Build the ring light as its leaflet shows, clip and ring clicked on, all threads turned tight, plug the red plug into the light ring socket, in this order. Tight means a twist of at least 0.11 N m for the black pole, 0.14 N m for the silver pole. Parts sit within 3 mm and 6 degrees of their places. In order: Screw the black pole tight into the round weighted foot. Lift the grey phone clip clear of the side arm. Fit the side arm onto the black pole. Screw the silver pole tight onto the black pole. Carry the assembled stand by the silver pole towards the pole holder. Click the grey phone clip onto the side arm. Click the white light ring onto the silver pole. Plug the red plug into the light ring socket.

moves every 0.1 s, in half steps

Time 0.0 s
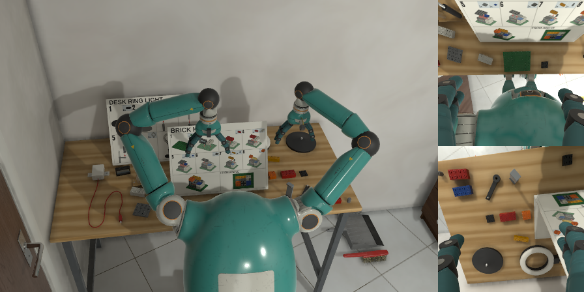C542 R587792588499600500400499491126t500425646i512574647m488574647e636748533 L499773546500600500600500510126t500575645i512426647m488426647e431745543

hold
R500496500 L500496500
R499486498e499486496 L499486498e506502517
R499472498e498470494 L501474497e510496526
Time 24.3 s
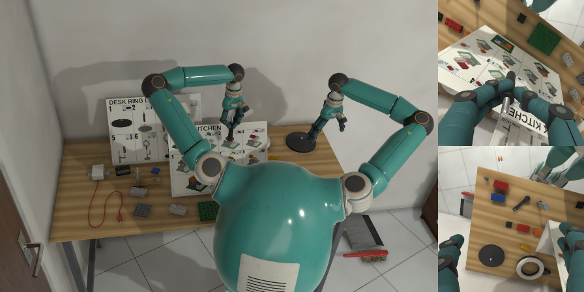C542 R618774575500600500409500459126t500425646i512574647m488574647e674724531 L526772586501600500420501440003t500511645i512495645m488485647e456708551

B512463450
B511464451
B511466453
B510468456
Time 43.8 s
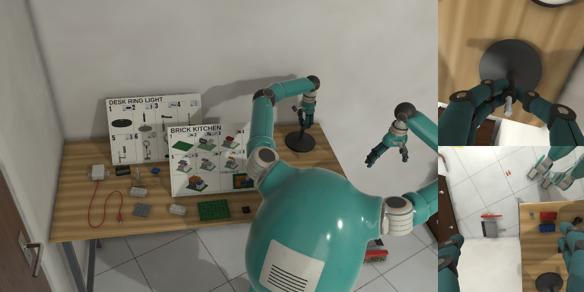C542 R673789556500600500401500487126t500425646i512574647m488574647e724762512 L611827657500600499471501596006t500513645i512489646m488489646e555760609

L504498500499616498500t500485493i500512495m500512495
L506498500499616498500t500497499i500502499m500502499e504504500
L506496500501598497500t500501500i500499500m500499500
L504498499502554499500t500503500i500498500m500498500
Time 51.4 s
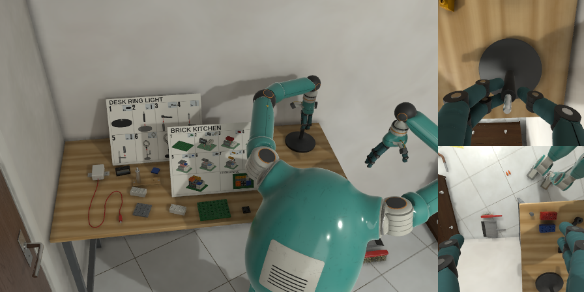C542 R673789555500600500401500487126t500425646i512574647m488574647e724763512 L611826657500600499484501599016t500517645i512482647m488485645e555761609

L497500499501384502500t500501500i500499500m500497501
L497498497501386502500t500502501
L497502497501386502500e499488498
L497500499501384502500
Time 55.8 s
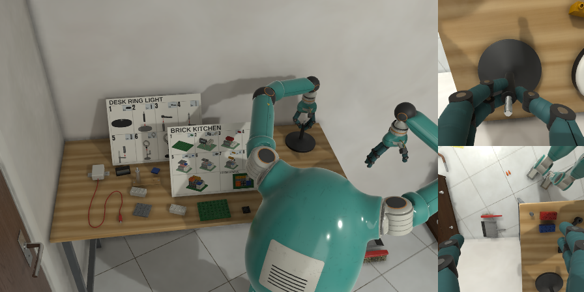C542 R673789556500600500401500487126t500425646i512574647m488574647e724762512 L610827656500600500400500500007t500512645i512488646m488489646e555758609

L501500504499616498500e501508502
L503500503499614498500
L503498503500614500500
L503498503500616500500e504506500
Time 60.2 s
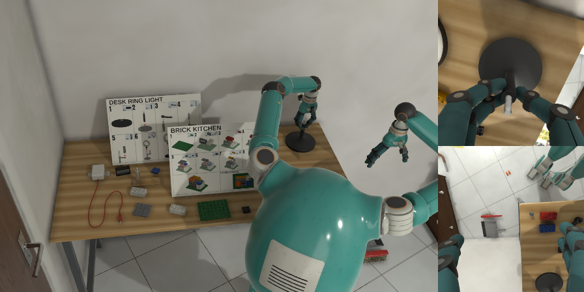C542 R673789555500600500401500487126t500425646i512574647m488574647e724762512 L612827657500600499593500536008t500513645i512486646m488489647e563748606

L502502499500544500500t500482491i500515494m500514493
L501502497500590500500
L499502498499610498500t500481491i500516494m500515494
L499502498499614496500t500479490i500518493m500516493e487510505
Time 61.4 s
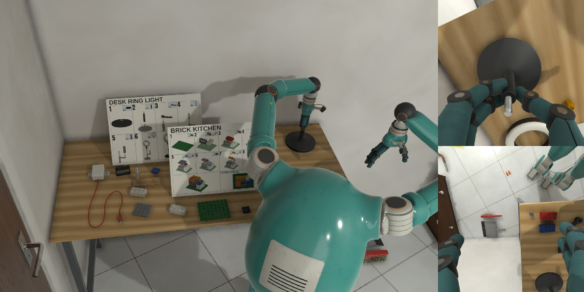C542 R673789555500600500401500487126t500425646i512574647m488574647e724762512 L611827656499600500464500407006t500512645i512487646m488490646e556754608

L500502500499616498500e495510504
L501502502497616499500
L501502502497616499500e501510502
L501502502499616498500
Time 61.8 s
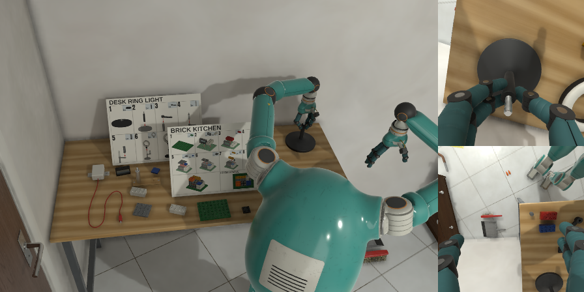C542 R673789556500600500401500487126t500425646i512574647m488574647e724762512 L610827656500600500405500468006t500512645i512487646m488490646e555757609

L503502501499614498500
L503502501498614501500e502510499
L503502501498616501500
L503502501499616498500e503506501
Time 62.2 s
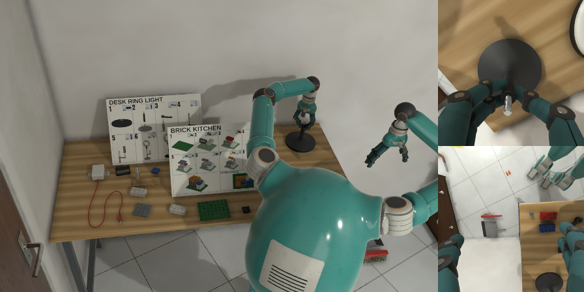C542 R673789556500600500401500487126t500425646i512574647m488574647e724762512 L611828657500600500415500552006t500512645i512487646m488490646e555759609

L502502499499614498500
L502502499500612500500
L502502499500588500500
L500502500500558500500i500522490m500514493
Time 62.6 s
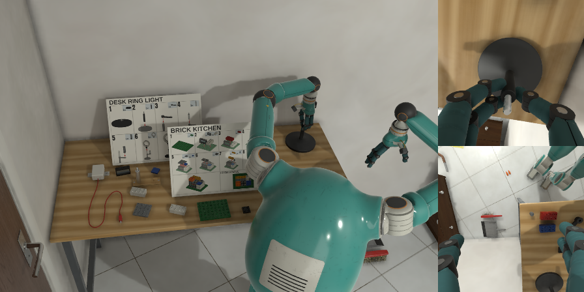C542 R673789556500600500401500487126t500425646i512574647m488574647e724762512 L611828657500600500470500595005t500512645i512486646m488494645e555761609

L500500500500492500500i500523489m500511494
Li500526488m500504498
Lt500477487m500501500
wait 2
Lt500474484i500528486m500505498
L497504499t500470481i500532483m500508496
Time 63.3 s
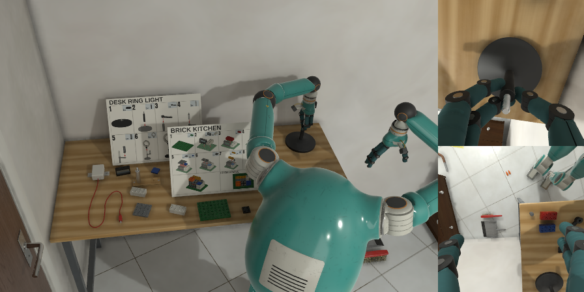C542 R673789556500600500401500487126t500425646i512574647m488574647e724762512 L611828657500600499473501596002t500510644i512484646m488499643e555762609

L499508498t500469480i500533483
L499508498500506500500i500533482
L500508500500512500500m500507497
L500508500500516500500
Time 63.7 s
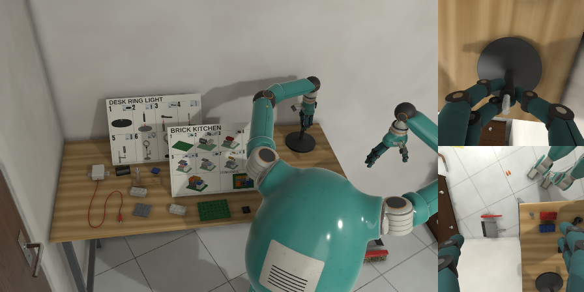C542 R673789555500600500401500487126t500425646i512574647m488574647e724762512 L611828657500600500476501597001t500510644i512484646m488500642e555762609

L499508498500516500500
L499508498500516500500i500534481m500505498
L499508498500516500500
L499508498500512500500
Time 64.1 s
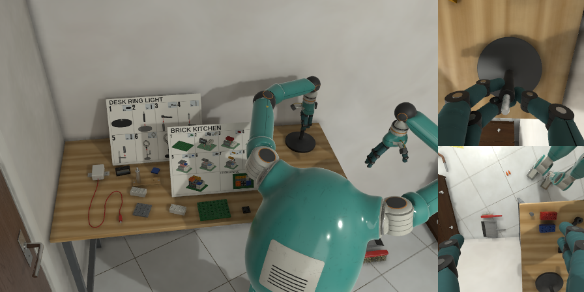C542 R673789555500600500401500487126t500425646i512574647m488574647e724762512 L612828657500600499487501599001t500510644i512484646m488501642e555762610

Li500535481m500503499
hold
hold
L500502500t500482490i500521491m500502499
Lt500498500i500502500m500501500
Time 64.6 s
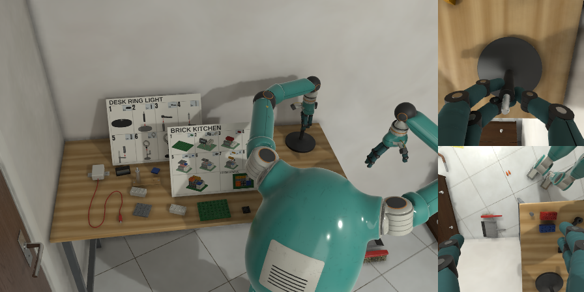C542 R673789555500600500401500487126t500425646i512574647m488574647e724762512 L612828657500600499489501599001t500510644i512483646m488500643e556762610

Lt500501500i500499500m500499500
L497498499t500503500i500498500m500497500
L497478499t500503499i500497500m500496500
L498448501t500507500i500494500m500486502
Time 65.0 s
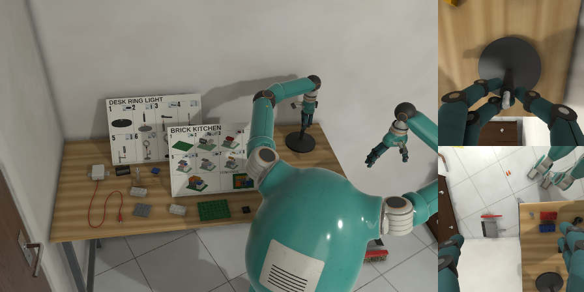C542 R673789556500600500401500487126t500425646i512574647m488574647e724762512 L612826657500600499490501599006t500513644i512480647m488499643e555762609

L498410501t500509501i500492500m500479503
L498388501t500508501i500495500m500479503
L500380500501500502500i500499500m500488502e518440485
L502386499i500504500m500496501
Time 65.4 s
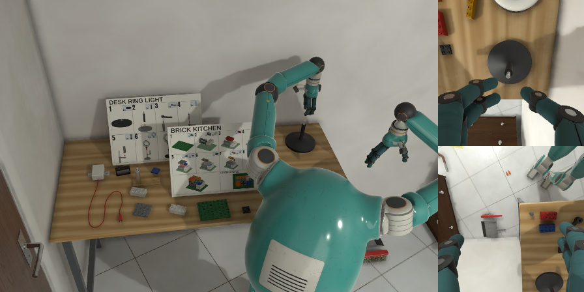C542 R673789556500600500401500487126t500425646i512574647m488574647e724762512 L611800657500600500490500599029t500522645i512474647m488478646e557751607

L502412499t500501500
L502446499
L500478500
L501494502
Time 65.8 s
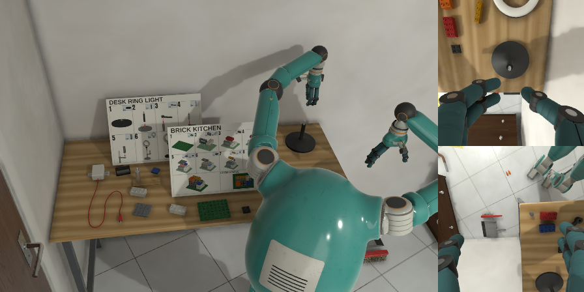C542 R673789556500600500401500487126t500425646i512574647m488574647e724762512 L612790657500600500490500599027t500523645i512478647m488478646e560746605

hold
hold
B499500501
B494497510
B485492527
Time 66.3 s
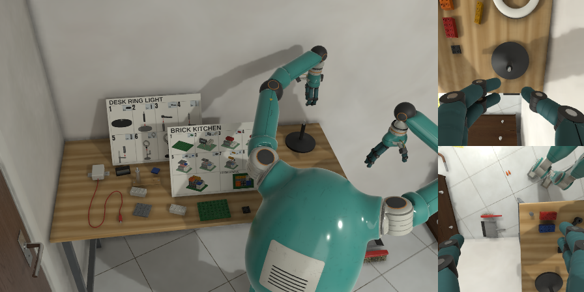C542 R672789556500600500401500486126t500425646i512574647m488574647e723762513 L610790657500600499489501599027t500523645i512478647m488478646e559746604

B476487544
B469483556
B467482559
B469483555
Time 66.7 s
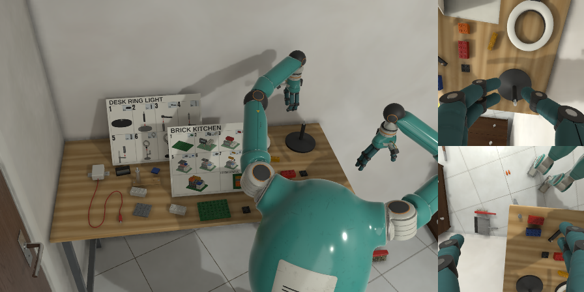C542 R660788553500600500405500470126t500425646i512574647m488574647e718762519 L583790642500600500473500596027t500523645i512478647m488478646e542746583

B475486544
B485492528
hold
hold
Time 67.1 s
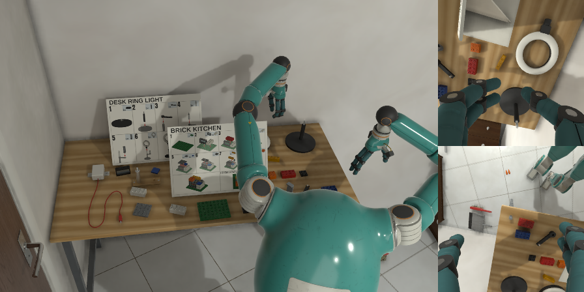C542 R654788550500600501408500462126t500425646i512574647m488574647e715762522 L569789632500600500464500593027t500523645i512478647m488478646e533746570

hold
hold
hold
hold
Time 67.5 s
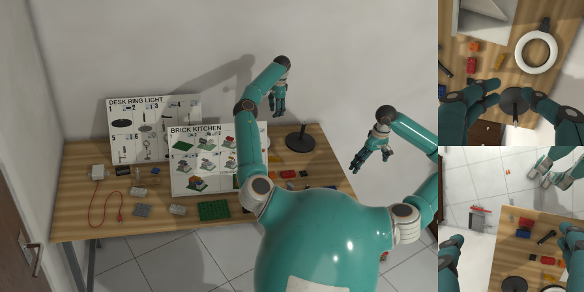C542 R655788551500600500408500462126t500425646i512574647m488574647e715762522 L570790633500600500465500594027t500523645i512478647m488478646e534746570

hold
R478510504501498502500t500501500i500499500m500499500e492494507
R453520507503494501500t500510500i500490500m500490500e482482515
R427530511503490503500t500512500i500488500m500488500e469470525
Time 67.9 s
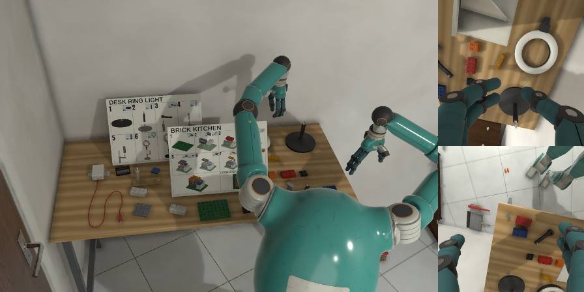C542 R651790551499600501408499461126t500426646i512573647m488573647e713761524 L570790633500600500465500594027t500523645i512478647m488478646e534746570

R410538516504486505500t500511500i500489500m500489500e457470534
R403544516507484506500t500508499i500490499m500490499e444492545
R401544517509482507500t500506500i500489500m500489500e440512549
R401544515509482507500t500506500i500489500m500489500
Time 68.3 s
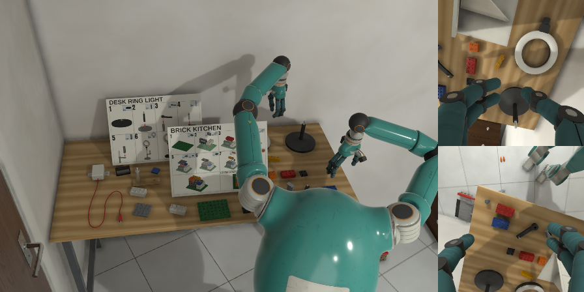C542 R629800555495600505414498449098t500441646i512556647m488556647e701758533 L570790633500600500465500594027t500523645i512478647m488478646e534746570

R401542515509482507500t500506500i500488500m500488500
R399544517508480505500t500507500i500489500m500489500
R399544517508480505500t500508500i500489500m500489500
R401544517509482507500t500508500i500488500m500488500
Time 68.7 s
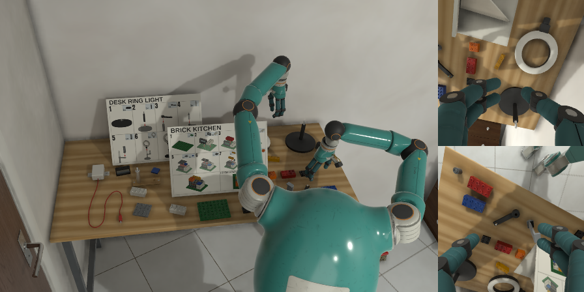C542 R606809559490599510422498437077t500448646i512543647m488543647e684764543 L570790633500600500465500594027t500523645i512478647m488478646e534746570

R403546516508484505500t500509500i500488500m500488500
R409552514508486503500t500509500i500489500m500489500e426522520
R421556513508490503500t500509500i500495500m500495500
R454552509505494502500t500510500i500496500m500496500
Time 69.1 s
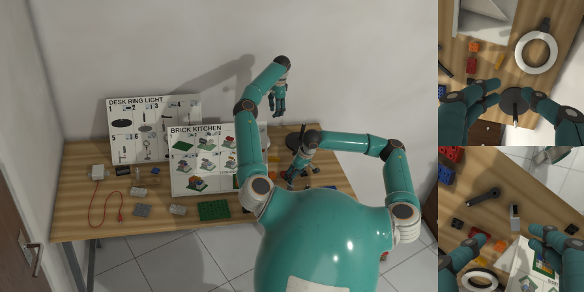C542 R586820562486598514429500430055t500458646i512531647m488531647e668769547 L570790633500600500465500594027t500523645i512478647m488478646e534746570

R486542503t500511500
R500520500t500508498i500492498m500492498
Rt500503500i500499500m500499500
R500502500t500507499i500495499m500495499
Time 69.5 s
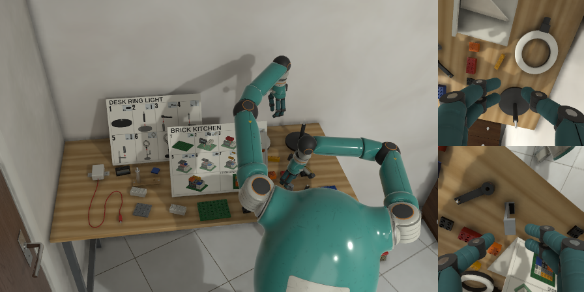C542 R584826562486598515430500429040t500469645i512526646m488526646e666773548 L570790633500600500465500594027t500523645i512478647m488478646e534746570

Rt500501501i500503501m500503501
hold
hold
R506514498499500503500t500503499i500498499m500498499
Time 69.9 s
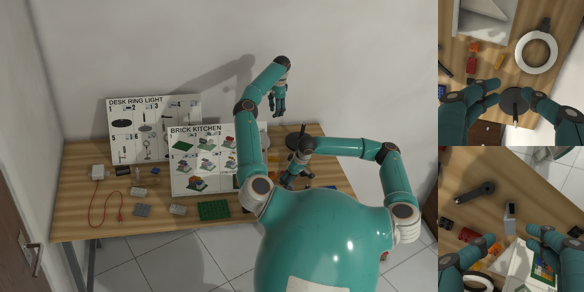C542 R584827562485598515430500429041t500470646i512528647m488528647e666773548 L570790633500600500465500594027t500523645i512478647m488478646e534746570

R509530496497500503500t500512497i500490498m500490498
R508538499497498503500t500505499i500496499m500496499
R506538500t500514496i500489498m500489498
R504536500499500503500t500496501i500503501m500503501
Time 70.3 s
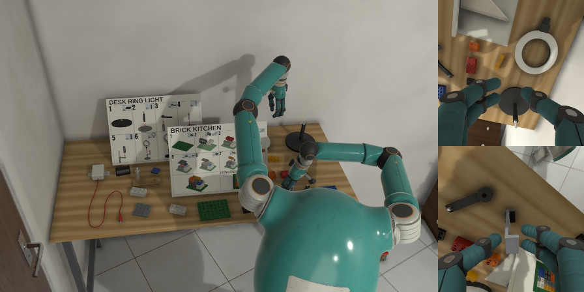C542 R586835561483598513430497428022t500481643i512520645m488520645e669778547 L570790633500600500465500594027t500523645i512478647m488478646e534746570

R503530503t500495502
R503520503
R503514503
hold
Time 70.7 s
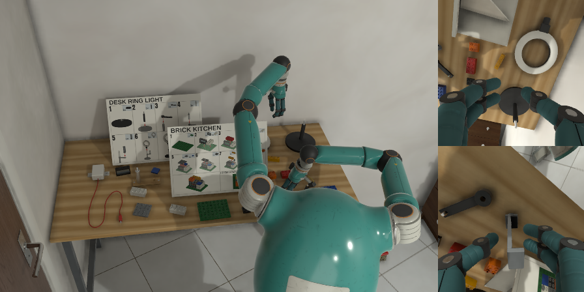C542 R586839562482598513430497429033t500474646i512525646m488525646e670782546 L570790633500600500465500594027t500523645i512478647m488478646e534746570

hold
R500500500t500505500i500496500m500496500
Ri500495500m500495500
R500498500t500506500
Rt500506500i500495500m500495500
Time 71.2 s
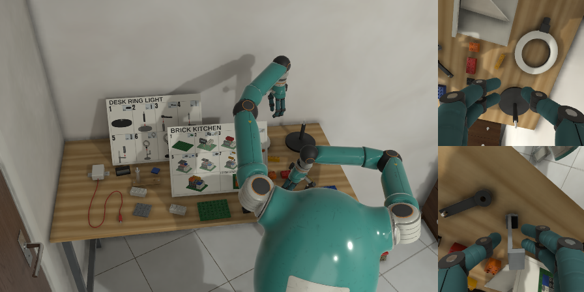C542 R586839562482598513430497429025t500479646i512521646m488521646e671782546 L570790633500600500465500594027t500523645i512478647m488478646e534746570

Rt500505500i500495500m500495500
Rt500505500i500495500m500495500
Rt500505500i500495500m500495500
Rt500505500i500495500m500495500
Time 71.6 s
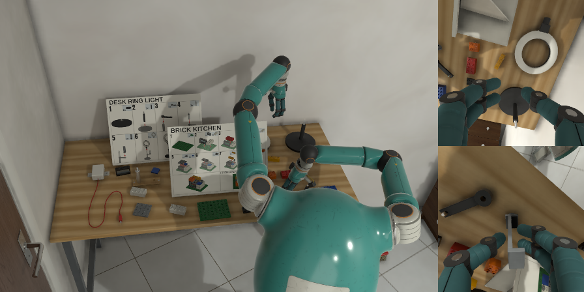C542 R586839562482598513430497429014t500485646i512516646m488516646e671782546 L570790633500600500465500594027t500523645i512478647m488478646e534746570

Rt500505500i500495500m500495500
Rt500505500i500495500m500495500
Rt500505500i500495500m500495500
Rt500505500i500495500m500495500
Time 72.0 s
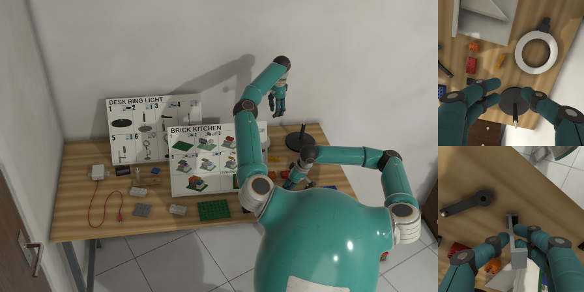C542 R586839562482598513430497429003t500490646i512511647m488511647e671782546 L570790633500600500465500594027t500523645i512478647m488478646e534746570

Rt500501500i500498500m500499500
Rt500512494i500492496m500492496
Rt500523486i500483491m500483491
Rt500530480i500477487m500477487
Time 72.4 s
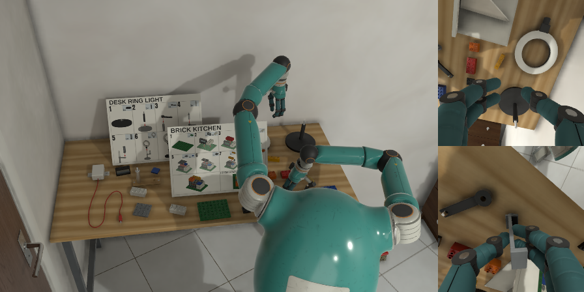C542 R586839562482598513430497429000t500492646i512509647m488509646e671782546 L570790633500600500465500594027t500523645i512478647m488478646e534746570

hold
Rm500477488
Rt500528482
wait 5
R500502500
hold
hold
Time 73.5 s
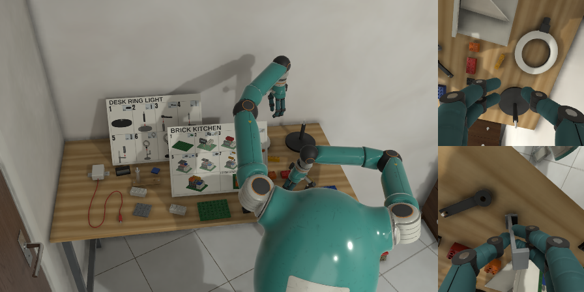C542 R586839562482598513430497429000t500493645i512509646m488509646e671782546 L570790633500600500465500594027t500523645i512478647m488478646e534746570

hold
R500500500
R500498500
R500494500
R500486500
R500478500
